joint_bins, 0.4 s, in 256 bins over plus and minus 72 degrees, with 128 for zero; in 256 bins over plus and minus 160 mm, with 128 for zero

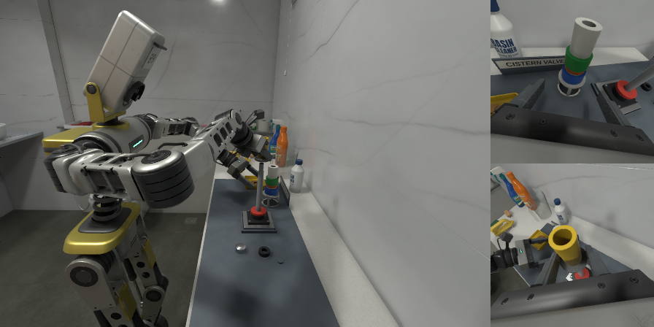R joints 101 35 -84 106 -105 53 34, 520 6 285, 55 56 -62, 71 -70 0, 49. L joints 73 64 -92 120 -158 35 65, 523 178 110, 78 -37 -50, -42 -91 0, 100. Torso joints 475. Base. Camera 414 -752 539, 6 93 -35, 100 -5 4

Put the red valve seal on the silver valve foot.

125 129 123 132 120 124 134 89 128 128 128 128 128 128 128 231 128 128 128 128
